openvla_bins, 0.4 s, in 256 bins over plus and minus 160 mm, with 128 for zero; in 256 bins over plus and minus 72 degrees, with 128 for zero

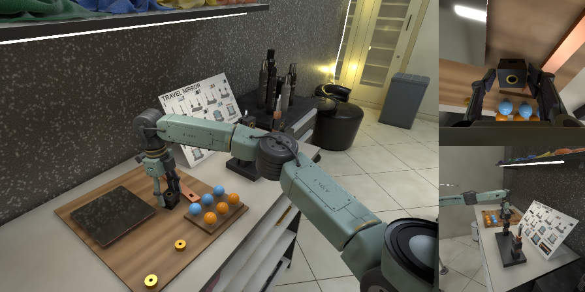R -163 155 886, 14 89 43, 43 -44 79, 62. Base. Camera 625, 1 -87 -50

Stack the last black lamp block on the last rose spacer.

128 129 129 128 128 128 79 128 128 128
